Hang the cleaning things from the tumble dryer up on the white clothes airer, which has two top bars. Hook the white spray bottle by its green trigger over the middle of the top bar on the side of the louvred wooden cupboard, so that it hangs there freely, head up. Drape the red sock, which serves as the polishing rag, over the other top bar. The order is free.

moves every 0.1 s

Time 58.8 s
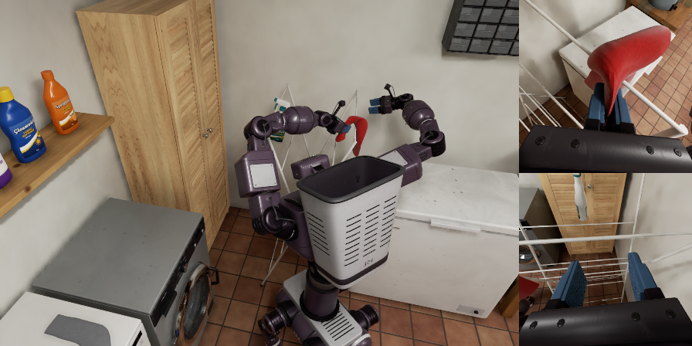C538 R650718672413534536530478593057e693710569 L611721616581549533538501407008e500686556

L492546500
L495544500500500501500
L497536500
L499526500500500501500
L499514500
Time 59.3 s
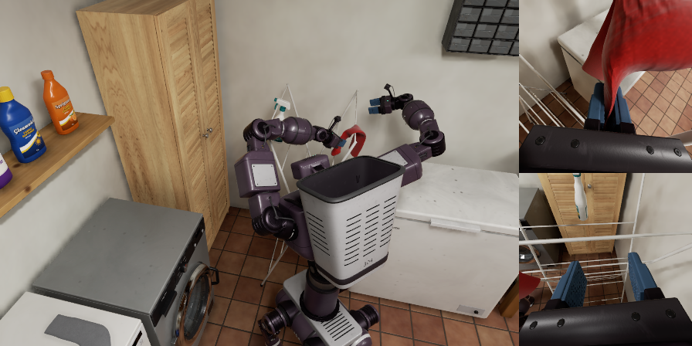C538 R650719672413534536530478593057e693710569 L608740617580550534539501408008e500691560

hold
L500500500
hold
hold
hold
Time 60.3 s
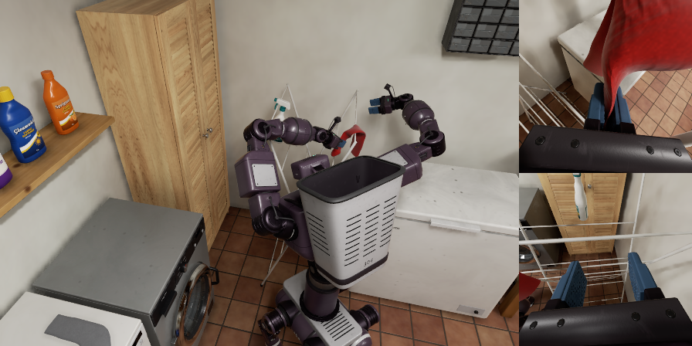C538 R650718672413534536530478593057e693710569 L608740617580550534539501408008e500691560

hold
hold
hold
hold
hold
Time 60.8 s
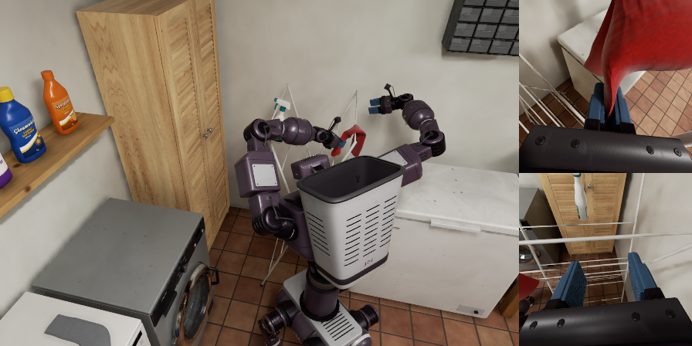C538 R650718672413534536530478593057e693710569 L608740617580550534539501408008e500691560

hold
hold
hold
hold
hold
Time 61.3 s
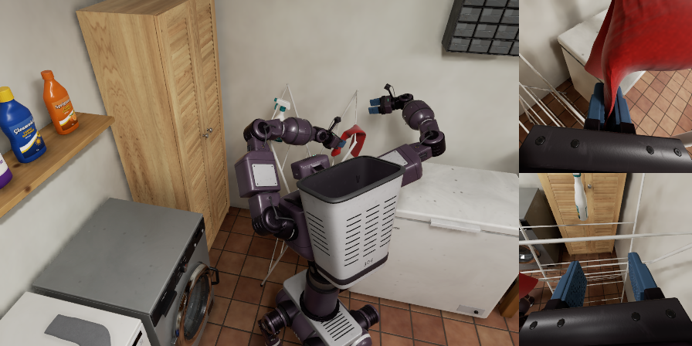C538 R650718672413534536530478593057e693710569 L608740617580550534539501408008e500691560

hold
hold
hold
hold
hold
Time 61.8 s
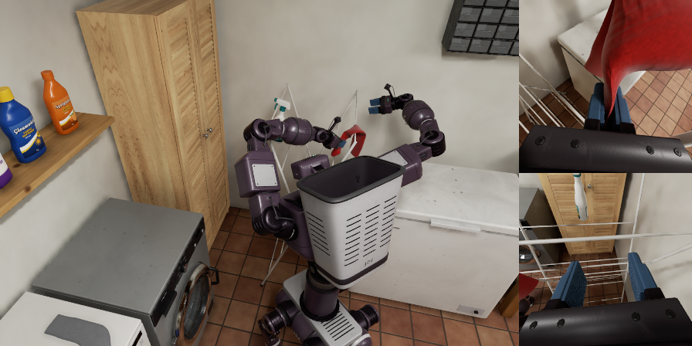C538 R650718672413534536530478593057e693710569 L608740617580550534539501408008e500691560

hold
hold
hold
hold
hold
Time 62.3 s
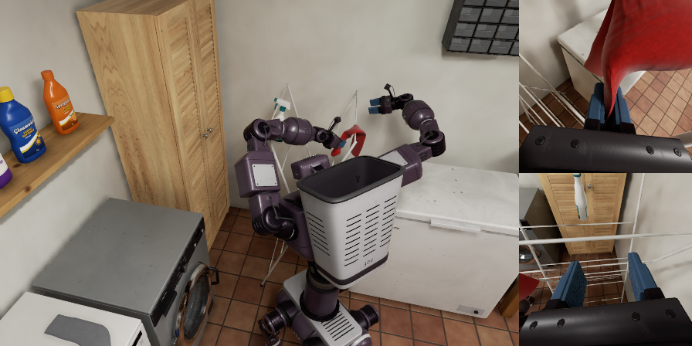C538 R650718672413534536530478593057e693710569 L608740617580550534539501408008e500691560

L500500500500501500540
L500500500500501500540
L500500500500500500540
L500500500500500500540
L500500499500500500540
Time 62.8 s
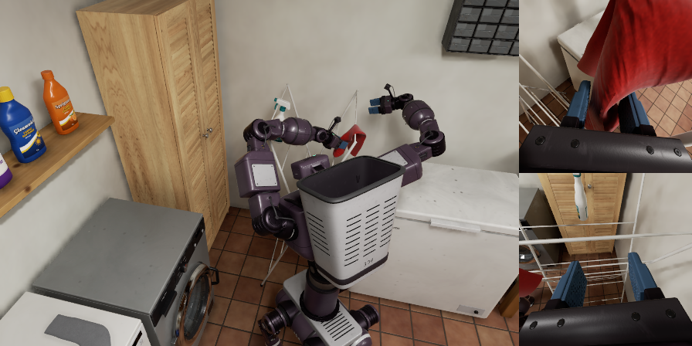C538 R650718672413533536530478593057e693710569 L608740617580550534538501408046e500691560

L500500500500500500540
hold
hold
hold
hold
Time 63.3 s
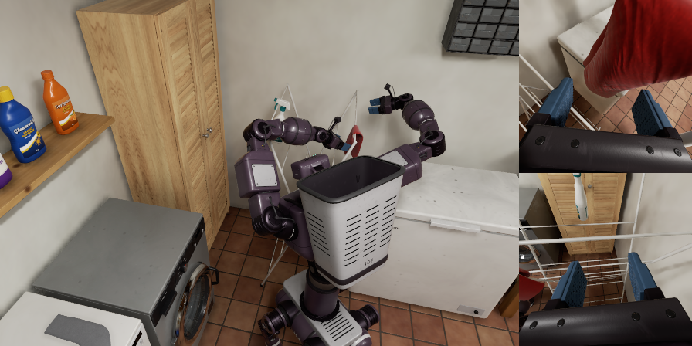C538 R650718672413534536530478593057e693710569 L608740617580550534539501408079e500691560

L499500500
L491496497
L481490493
L469486490
L461486489e463491485
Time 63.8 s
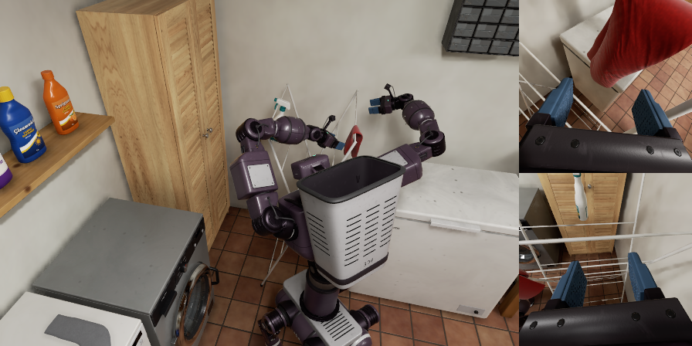C538 R650718672413533536530478593057e693710569 L599736613580550534539501408079e492689557

L456489491e459496484
L456492493
L463496495
L472498497
L486499498
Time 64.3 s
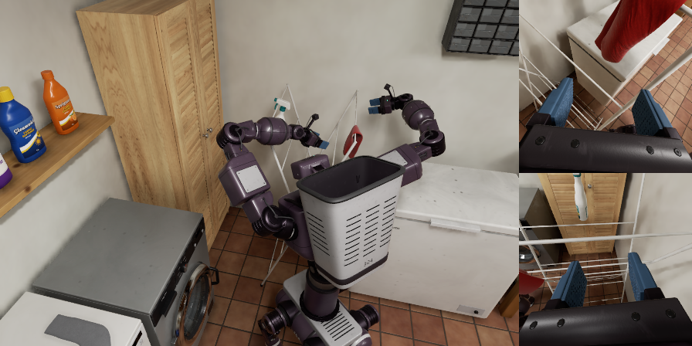C538 R650718672413534536530478593057e693710569 L579733610580550534539501408079e472689549

hold
L500501501
hold
hold
hold
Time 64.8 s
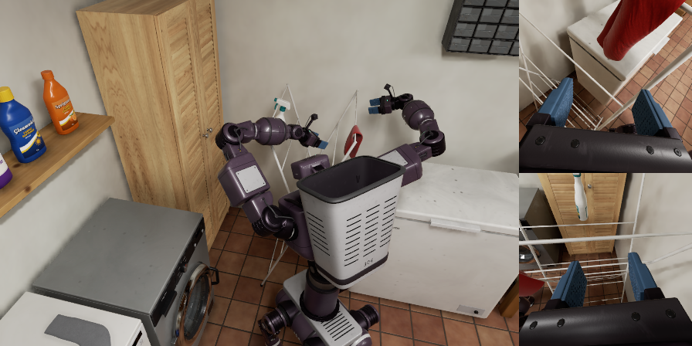C538 R650718672413534536530478593057e693710569 L579733610580550534538501408079e471690549

hold
L501499500
hold
hold
hold
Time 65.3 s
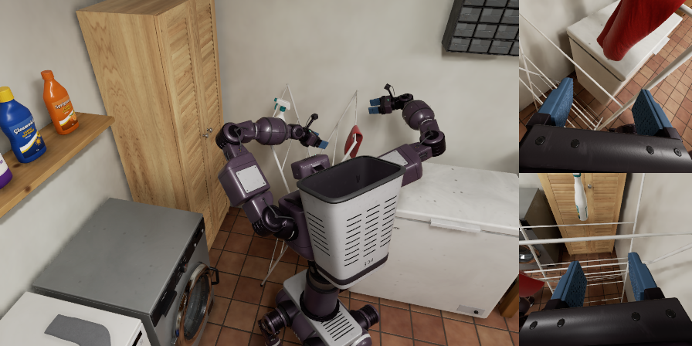C538 R650718672413534536530478593057e693710569 L579732610580550534538501408079e471689549

hold
hold
hold
hold
hold
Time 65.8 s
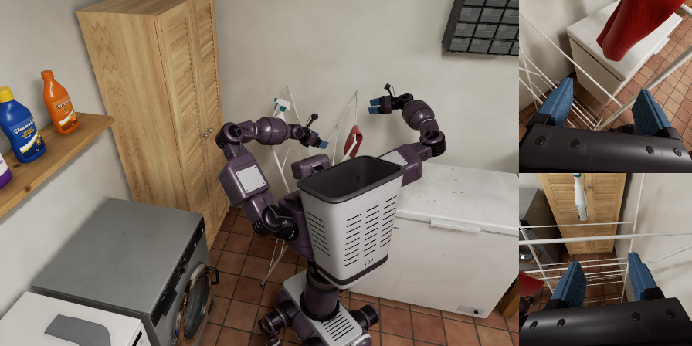C538 R650718672413534536530478593057e693710569 L579732610580550534538501408079e471689549

hold
hold
hold
hold
hold
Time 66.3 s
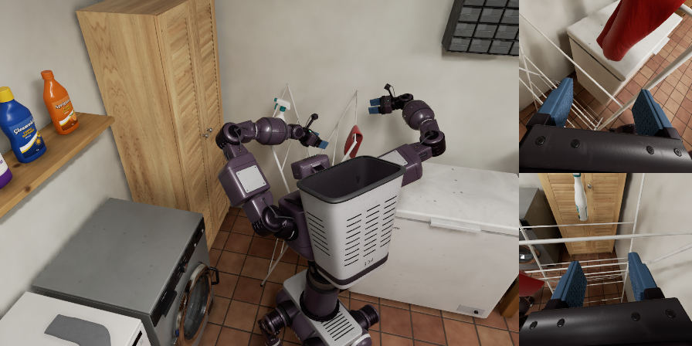C538 R650718672413534536530478593057e693710569 L579732610580550534538501408079e471689549

done
